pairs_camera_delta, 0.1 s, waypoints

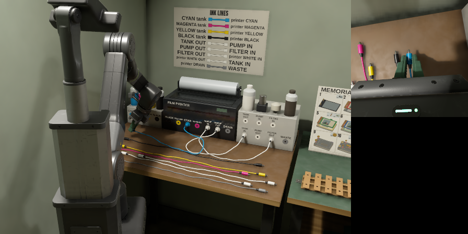R -209 56 1714, -46 72 52, 45 -32 84, 11. Camera 737, 0 -93 -37

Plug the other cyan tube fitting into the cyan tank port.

position x=-7 y=-29 z=+2 rotation rx=-3.0 ry=+10.6 rz=+6.1 grip=-11
